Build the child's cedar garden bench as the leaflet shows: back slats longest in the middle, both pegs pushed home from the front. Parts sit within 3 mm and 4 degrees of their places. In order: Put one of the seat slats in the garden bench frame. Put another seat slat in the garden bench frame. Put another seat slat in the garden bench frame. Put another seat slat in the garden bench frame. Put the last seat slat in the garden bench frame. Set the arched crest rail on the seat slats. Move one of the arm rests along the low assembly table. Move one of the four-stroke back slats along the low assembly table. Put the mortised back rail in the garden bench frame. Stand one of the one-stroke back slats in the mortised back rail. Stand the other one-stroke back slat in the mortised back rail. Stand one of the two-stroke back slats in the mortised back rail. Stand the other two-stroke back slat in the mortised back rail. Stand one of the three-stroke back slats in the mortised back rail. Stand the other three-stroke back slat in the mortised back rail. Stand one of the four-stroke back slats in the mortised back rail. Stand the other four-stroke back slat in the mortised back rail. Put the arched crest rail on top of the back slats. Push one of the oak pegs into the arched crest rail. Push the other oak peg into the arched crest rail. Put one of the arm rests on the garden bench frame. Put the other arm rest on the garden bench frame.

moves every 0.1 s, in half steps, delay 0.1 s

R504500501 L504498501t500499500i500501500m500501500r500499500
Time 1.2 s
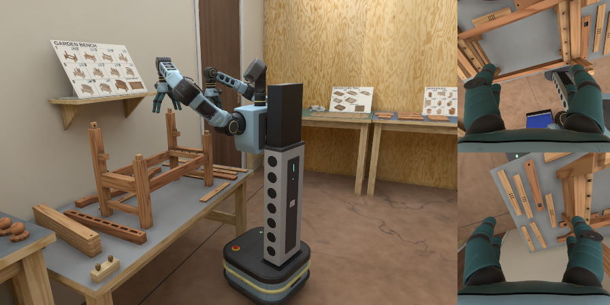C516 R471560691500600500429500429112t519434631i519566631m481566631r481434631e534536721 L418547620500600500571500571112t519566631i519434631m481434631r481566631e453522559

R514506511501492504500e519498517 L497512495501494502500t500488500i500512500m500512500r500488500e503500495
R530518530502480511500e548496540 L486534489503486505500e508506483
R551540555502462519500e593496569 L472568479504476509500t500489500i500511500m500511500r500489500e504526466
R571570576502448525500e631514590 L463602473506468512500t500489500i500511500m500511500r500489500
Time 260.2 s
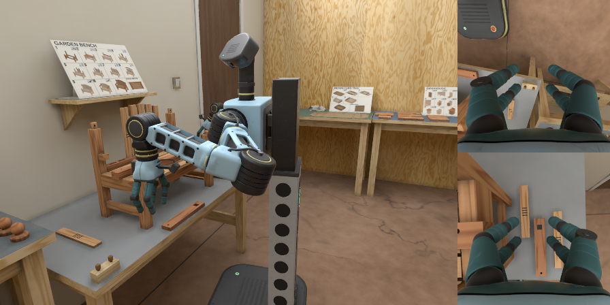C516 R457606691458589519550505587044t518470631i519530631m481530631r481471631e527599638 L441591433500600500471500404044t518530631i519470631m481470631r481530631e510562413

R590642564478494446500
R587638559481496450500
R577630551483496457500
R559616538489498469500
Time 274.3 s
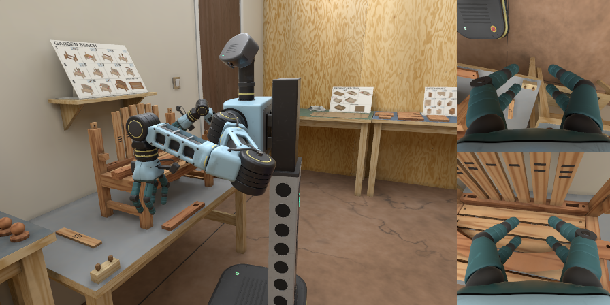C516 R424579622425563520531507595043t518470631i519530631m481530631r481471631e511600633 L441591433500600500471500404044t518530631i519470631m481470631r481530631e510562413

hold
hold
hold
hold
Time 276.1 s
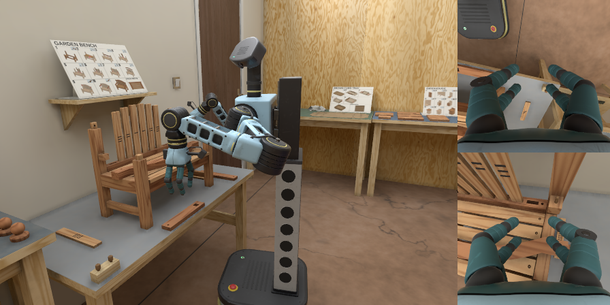C516 R435578657428568514526508596043t518470631i519530631m481530631r481471631e517599669 L458591467500600500476500403044t518530631i519470631m481470631r481530631e526562448

B499429513
B499431513
B499434512
B499439511
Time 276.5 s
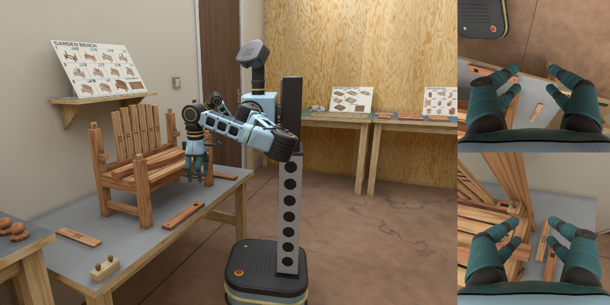C516 R439578681428568511522508597043t518470631i519530631m481530631r481471631e521599696 L469591493500600500480500402044t518530631i519470631m481470631r481530631e538562475

B499446510
B499455509
B499464507
B500474504
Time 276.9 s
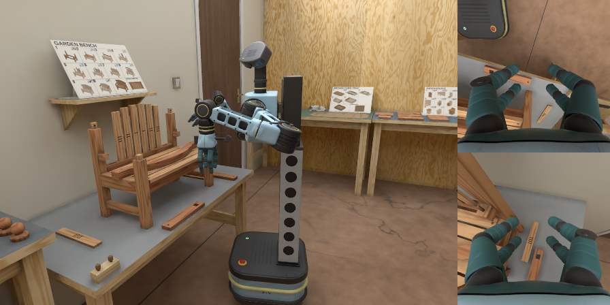C516 R441578699427568509520508598043t518470631i519530631m481530631r481471631e523599718 L476590512500600500483500402044t518530631i519470631m481470631r481530631e546562497

R501498496 B500484502
hold
hold
hold
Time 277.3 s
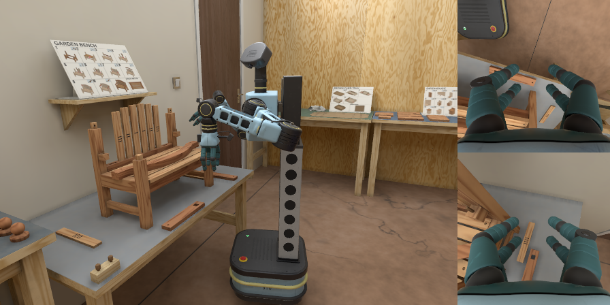C516 R442578704427568508519508598043t518470631i519530631m481530631r481471631e523599725 L478591517500600500483500401044t518530631i519470631m481470631r481530631e549562505

hold
hold
hold
hold
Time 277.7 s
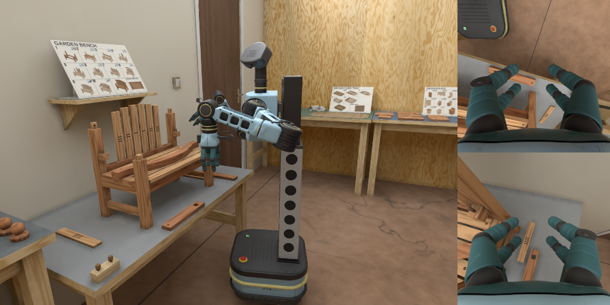C516 R442578704427568509519508598043t518470631i519530631m481530631r481471631e523599725 L478591516500600500483500401044t518530631i519470631m481470631r481530631e549562505

hold
R500518508497500495500t500490500i500510500m500510500r500490500
R496540516496502489500t500488500i500512500m500512500r500488500
R493566523493504484500
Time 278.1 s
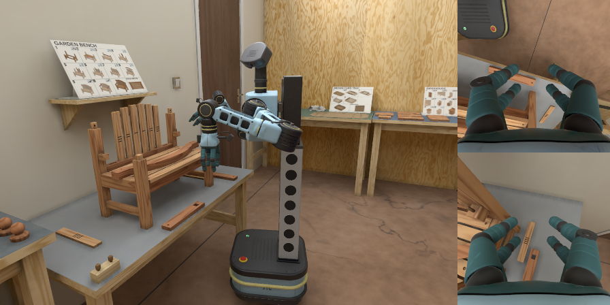C516 R442579704428569508519508598052t518465631i519534631m481533631r481467631e524599725 L478591516500600500483500401044t518530631i519470631m481470631r481530631e549562505

R489584528491504477500r500494500
R482608533488506471500
R478630534486508464500
R473646529485510458500
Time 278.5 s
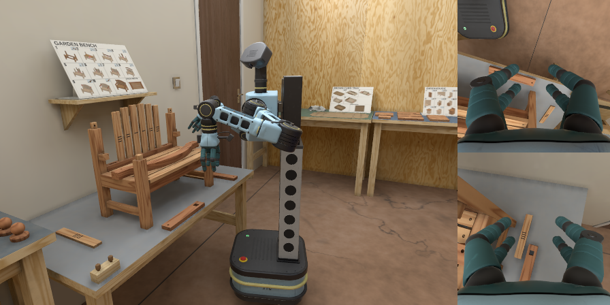C516 R440593708437578506523510597067t518458631i519541631m481541631r481459631e527601724 L478591516500600500483500401044t518530631i519470631m481470631r481530631e549562505

R469654519485512451500e477506482
R461656499486514447500
R456650476486516443500
R450636441489518440500
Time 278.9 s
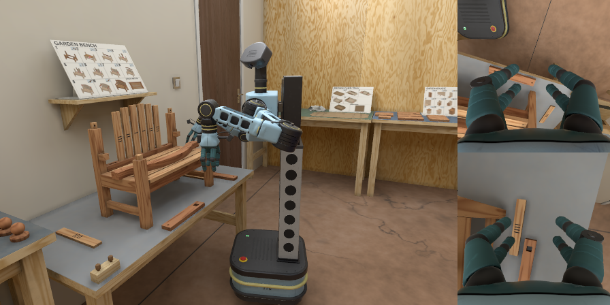C516 R435617711460591502531512594067t518458631i519541631m481541631r481459631e525603721 L478591516500600500483500401044t518530631i519470631m481470631r481530631e549562505

R450618416491520440500
R453602409496518448500
R464592418499514459500
R475580439500510471500
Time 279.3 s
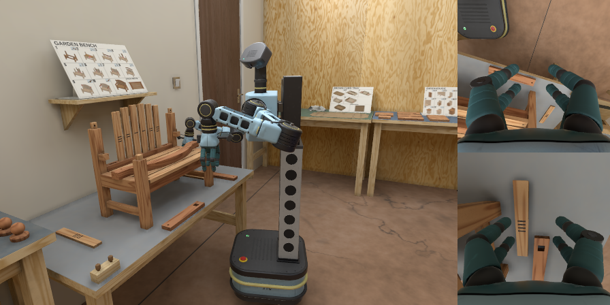C516 R427636700490599500543505590067t518458631i519541631m481541631r481459631e509601710 L478591516500600500483500401044t518530631i519470631m481470631r481530631e549562505

R486568462500506484500
R492546480
hold
hold
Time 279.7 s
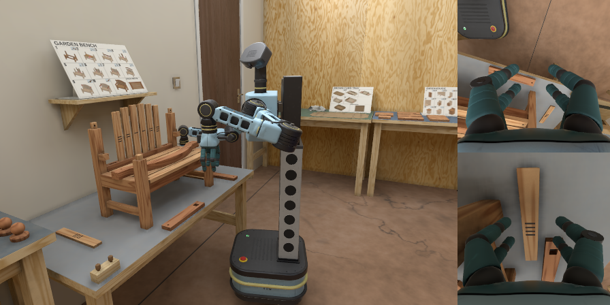C516 R425647693500600500547500588067t518458631i519541631m481541631r481459631e501599702 L478591516500600500483500401044t518530631i519470631m481470631r481530631e549562505

hold
hold
hold
R502524500
R502548499
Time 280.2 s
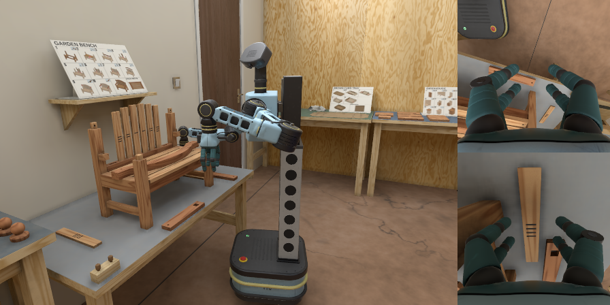C516 R425647693500600500547500588067t518458631i519541631m481541631r481459631e501599702 L478591516500600500483500401044t518530631i519470631m481470631r481530631e549562505

R503564497
R503564497
R502556499
R502546500
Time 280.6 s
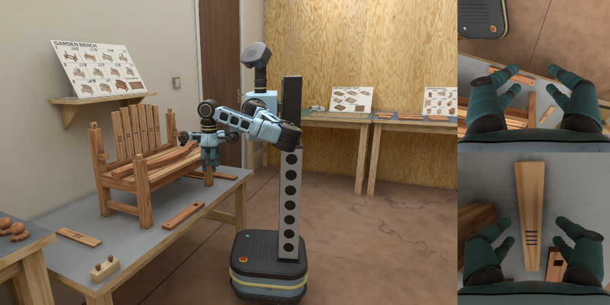C516 R425656692500600500547500588067t518458631i519541631m481541631r481459631e501600700 L478591516500600500483500401044t518530631i519470631m481470631r481530631e549562505

R502530500
hold
R502506500
hold
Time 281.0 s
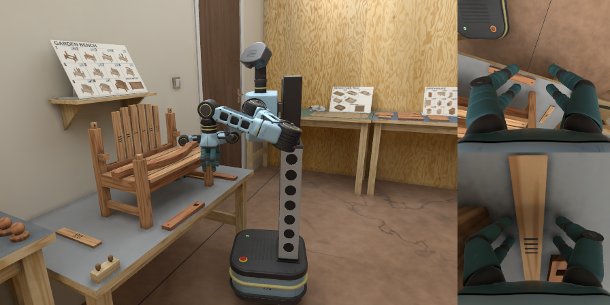C516 R425661692500600500547500588067t518458631i519541631m481541631r481459631e501600699 L478591516500600500483500401044t518530631i519470631m481470631r481530631e549562505

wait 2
Rt500512500i500488500m500488500r500512500
hold
Rt500512500i500488500m500488500r500512500
Rt500512500i500488500m500488500r500512500
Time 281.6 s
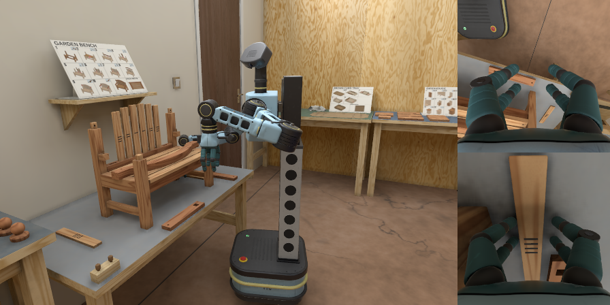C516 R425661692500600500547500588049t518468631i519533631m481534631r481467631e501600699 L478591516500600500483500401044t518530631i519470631m481470631r481530631e549562505

Rt500512500i500488500m500488500r500512500
Rt500505500i500489500m500488500r500511500
Rt500503499i500493498m500496499r500504499
Rt500511496i500480494m500484495r500516495
Rt500519493i500469488m500472489r500528489
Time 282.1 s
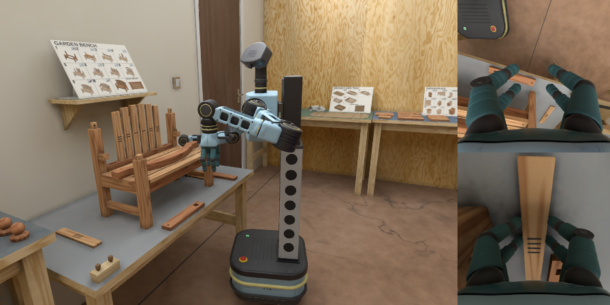C516 R425661692500600500547500588036t518475631i519527632m481527632r481474632e501600699 L478591516500600500483500401044t518530631i519470631m481470631r481530631e549562505

Rt500522492i500466486m500469487r500532486
R502490500i500466485
R502468500i500467486
R501440504500500502500r500530487e506496520
R504416509501500506500
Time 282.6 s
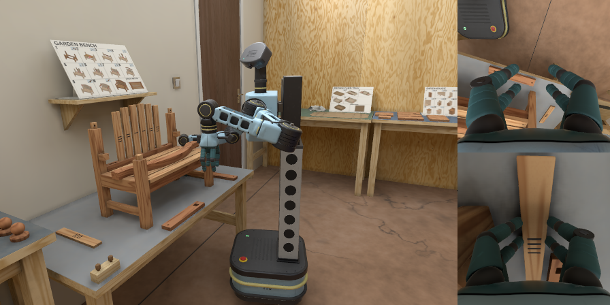C516 R425659692500600500547500588034t518477630i519526631m481526631r481476631e501600699 L478591516500600500483500401044t518530631i519470631m481470631r481530631e549562505

R507394522499498514500
R512376538498496526500
R516362555498496536500
R519354568499494547500
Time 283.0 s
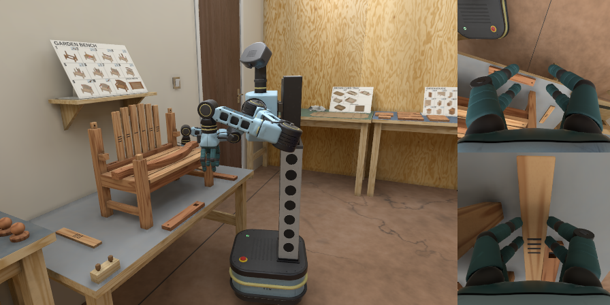C516 R425643696491600500546505589034t518477630i519526631m481526631r481476631e504601704 L478591516500600500483500401044t518530631i519470631m481470631r481530631e549562505

R522350575500494553500
R523350579499492555500e569502567
R523348579501494556500e562496562
R521348579504494554500e553490555
